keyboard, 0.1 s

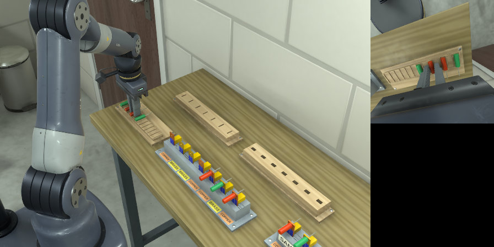R -188 795 1068, 0 100 0, -57 0 82, 14. Base. Camera 827, -3 62 78, 100 4 0

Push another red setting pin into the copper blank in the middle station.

> x14
